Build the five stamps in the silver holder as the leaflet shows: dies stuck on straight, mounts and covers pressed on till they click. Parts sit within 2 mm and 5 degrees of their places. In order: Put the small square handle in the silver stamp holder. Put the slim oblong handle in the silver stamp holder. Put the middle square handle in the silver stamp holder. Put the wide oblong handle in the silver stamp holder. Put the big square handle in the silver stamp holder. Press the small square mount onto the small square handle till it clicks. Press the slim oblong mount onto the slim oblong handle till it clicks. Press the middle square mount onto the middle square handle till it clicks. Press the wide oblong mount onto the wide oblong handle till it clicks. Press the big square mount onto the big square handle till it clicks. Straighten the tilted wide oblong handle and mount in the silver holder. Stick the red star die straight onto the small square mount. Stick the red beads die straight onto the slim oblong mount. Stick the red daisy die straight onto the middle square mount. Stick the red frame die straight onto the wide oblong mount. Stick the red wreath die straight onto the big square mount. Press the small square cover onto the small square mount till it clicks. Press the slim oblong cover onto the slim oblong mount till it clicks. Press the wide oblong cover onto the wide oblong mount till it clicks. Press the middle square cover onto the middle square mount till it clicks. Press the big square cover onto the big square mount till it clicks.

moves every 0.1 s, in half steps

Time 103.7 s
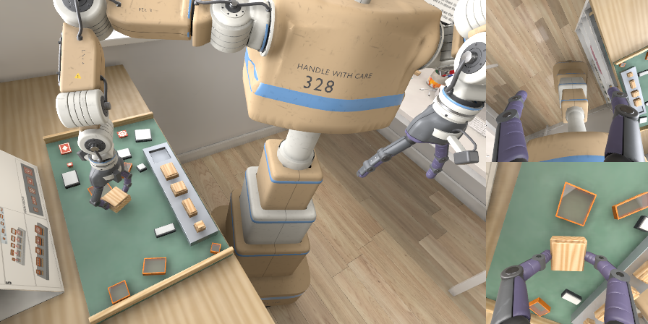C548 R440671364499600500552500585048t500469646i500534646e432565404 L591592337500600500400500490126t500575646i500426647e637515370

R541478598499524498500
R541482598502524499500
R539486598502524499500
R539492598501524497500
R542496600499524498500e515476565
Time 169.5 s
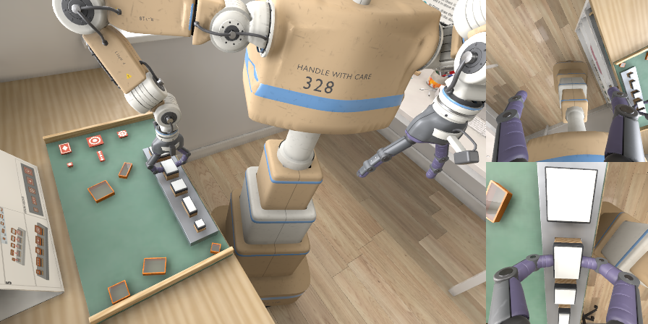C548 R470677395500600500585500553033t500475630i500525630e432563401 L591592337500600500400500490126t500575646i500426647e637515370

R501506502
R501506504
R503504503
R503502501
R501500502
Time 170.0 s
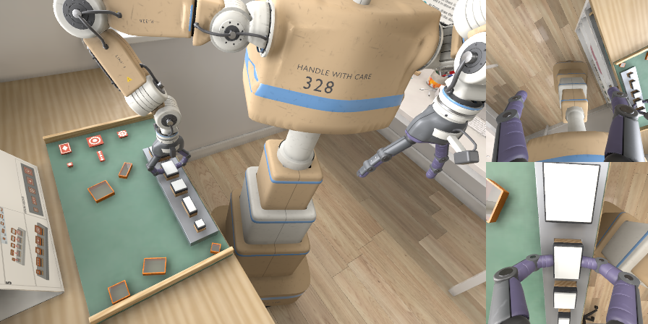C548 R470678395500600500585500553033t500475630i500525630e432565401 L592592337500600500400500490126t500575646i500426647e637515370

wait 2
Rt500512494i500480490
Rt500504498i500492497
Rt500499500i500501500
R501498502t500497500i500503500
R501490502t500495501i500505501
R503482501t500493501i500506500
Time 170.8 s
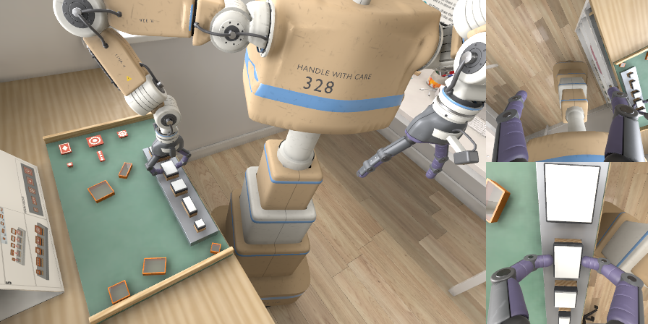C548 R470678395500600500585500553041t500471630i500529631e432565401 L591592337500600500400500490126t500575646i500426647e636515370

R503478503t500494500
R501474504t500497500i500502500
R501462502
R503450501t500501500
R501450502
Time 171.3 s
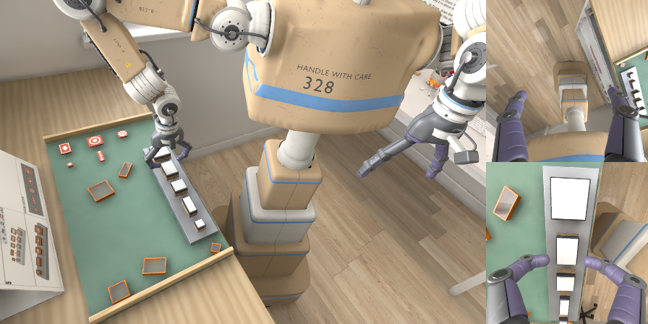C548 R470668395500600500585500553048t500467630i500532631e432557402 L591592337500600500400500490126t500575646i500426647e636515370

R501470502
hold
hold
hold
hold
R496494501e499498509
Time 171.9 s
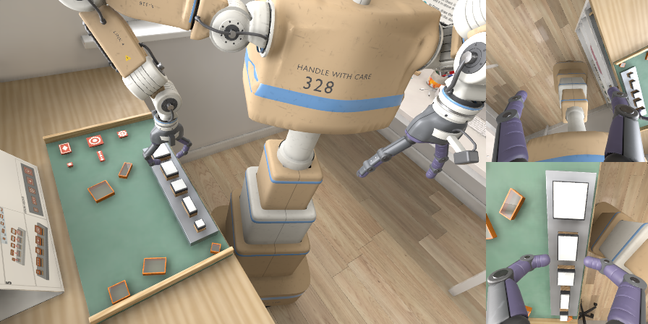C548 R469666395500600500585500553048t500468630i500532631e433553402 L591592337500600500400500490126t500575646i500426647e636515370

R488492498499498503500e499492513
R477488492498496505500e499486520
R468484491500494504500e501482525
R462478491500494506500e502478532
R461478494500496506500e502482538
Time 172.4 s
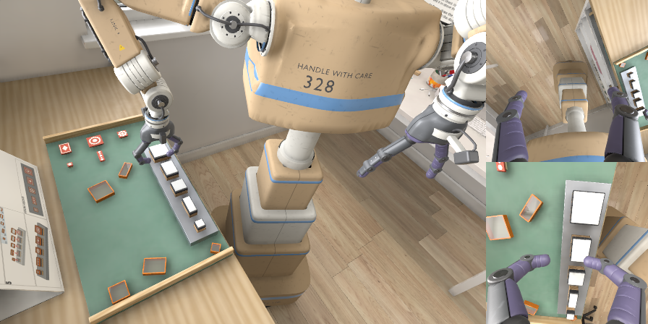C548 R462663392496600500583504556048t500468630i500532631e433549408 L591592337500600500400500490126t500575646i500426647e637515370

R462476496e503488551
R466476501499500503500e505496561
R471480507501502502500e504502559
R481484512500504500500e506510553
R490488513500504496500e507518551
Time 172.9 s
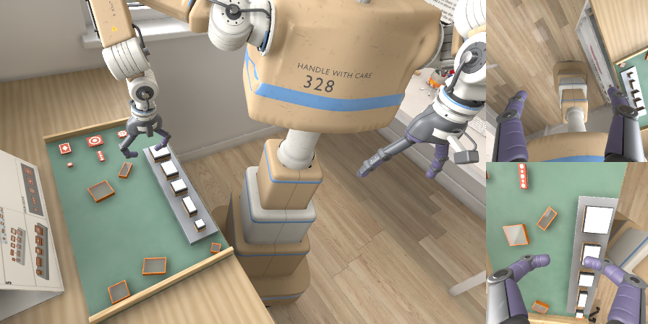C548 R454658393495600499584504555048t500468630i500532631e434548422 L591592337500600500400500490126t500575646i500426647e637515370

R498492512500504494500e507520545
R502496510500504494500e506522536
R506498509500504496500e503520525
R504498505500502496500e503514512
R503496503e501508504
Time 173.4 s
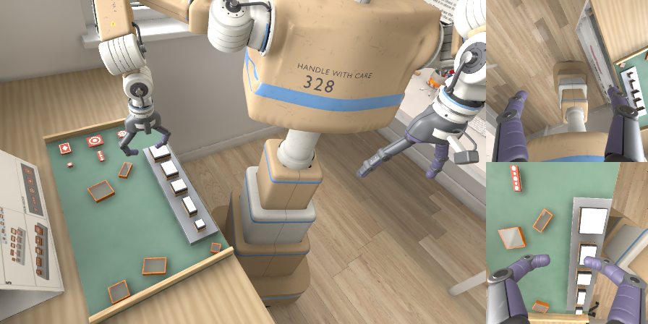C548 R454658395500600500585500553048t500468630i500532631e436552431 L591592337500600500400500490126t500575646i500426647e637515370

hold
hold
R493502503501500502500t500503500i500496500
R480506504t500511500i500488500
R456514503i500488500
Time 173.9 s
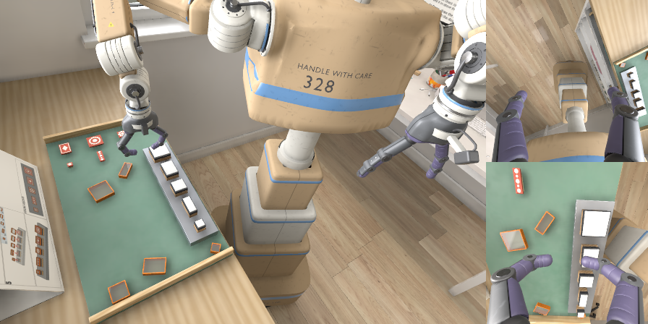C548 R451659395500600501585500553036t500474630i500526631e436553432 L592592337500600500400500490126t500575646i500426647e637515370

R429520500t500509500i500492500
R408528502t500504498i500495497
R398532504t500500499i500496500e495516493
R396536505t500500501
R397536502t500501501
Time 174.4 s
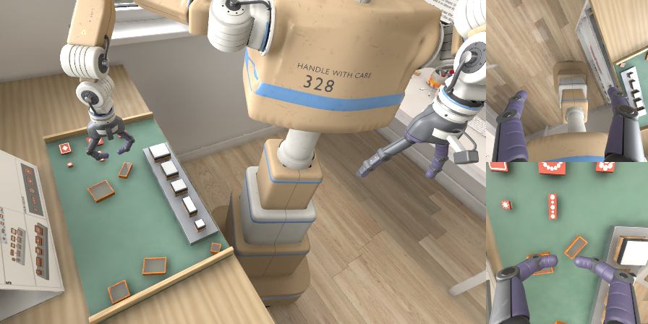C548 R426668395500600501585499553022t500479630i500518630e435555430 L591592337500600500400500490126t500575646i500426647e637515370

R395538501499502503500t500501500i500498499
R399536501t500508496i500488494
R400536503t500500499i500499500
R405532504t500505498i500493497
R421526501t500498502i500506503
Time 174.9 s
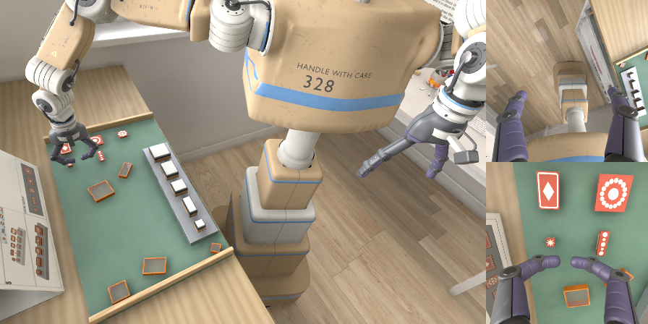C548 R400678395500600500585499552012t500483628i500512628e432563416 L591592337500600500400500490126t500575646i500426647e637515370

R444518501
R468510502
hold
R499498503
hold
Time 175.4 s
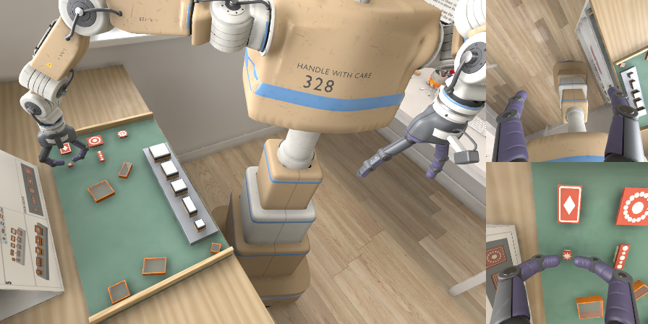C548 R394681395500600500585500552018t500482630i500517630e432567408 L592592337500600500400500490126t500575646i500426647e637515370

R503496501
hold
hold
R505500502
R505504502
R504506500
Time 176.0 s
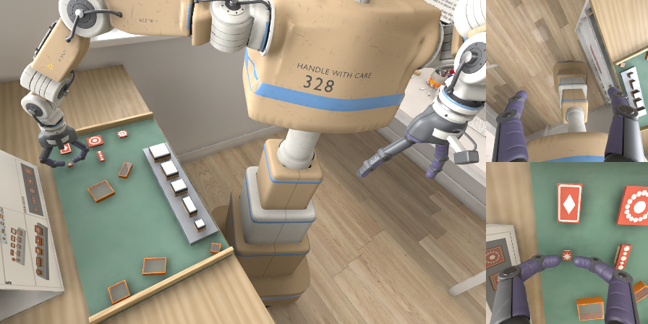C548 R394682395499600500586500552018t500482630i500517630e432568407 L591592337500600500400500490126t500575646i500426647e637515370

R503504501499500498500
R503502501
R503498503500500500500
R503496503
hold
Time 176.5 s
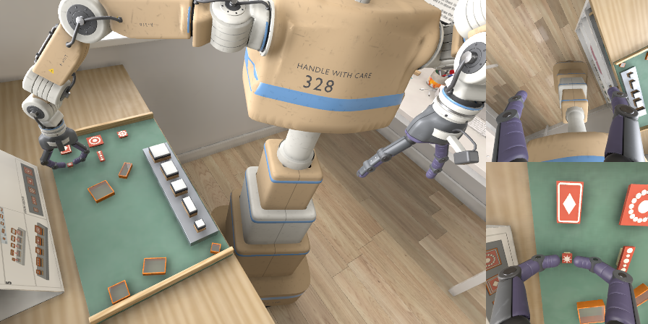C548 R394684395500600500586500552018t500482630i500517630e432569405 L591592337500600500400500490126t500575646i500426647e637515370

hold
Rt500506500i500495500
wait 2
Rt500501500i500495500
Rt500499499i500498499
Rt500502498i500495497
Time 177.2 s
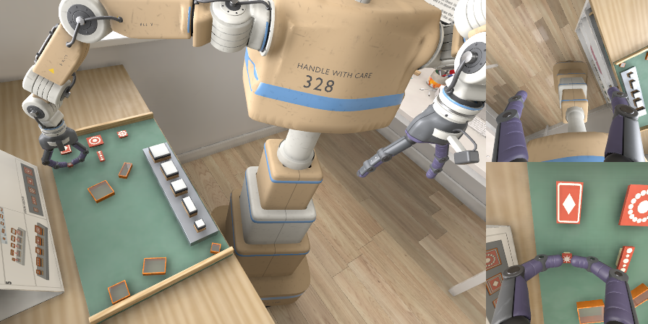C548 R394684395500600500586500552010t500486630i500513631e432569405 L592592337500600500400500490126t500575646i500426647e637515370

hold
R503490501t500503499i500495498
R503484501e499492503
R505480502i500495498e499488503 Le495502498
R507478501t500504498i500494497e499486507
